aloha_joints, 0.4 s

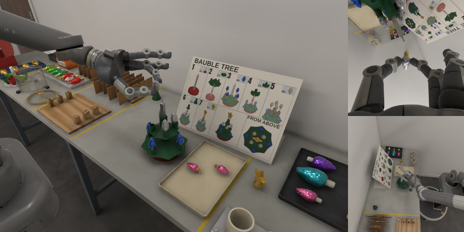R joints -98 53 -78 127 -41 46 40, 521 14 279, 45 -82 -35, 84 26 47, 20, tips 0 -23 176, 30 100 174, 0 21 178, -30 100 174. Torso joints 743. Base. Camera 127 -452 571, 60 57 -56, 68 -73 -2
[-1.717, 0.926, -1.368, 2.223, -0.708, 0.809, 0.692, 0.13, 0.000, -0.023, 0.176, 0.030, 0.100, 0.174, 0.000, 0.021, 0.178, -0.030, 0.100, 0.174, 0.743, 0.000, 0.000, 0.000]

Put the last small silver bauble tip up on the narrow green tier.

[-1.648, 1.171, -1.081, 2.188, -0.786, 0.851, 0.561, 0.03, 0.000, -0.018, 0.175, 0.030, 0.100, 0.174, 0.000, 0.014, 0.175, -0.030, 0.100, 0.174, 0.743, 0.000, 0.000, 0.000]
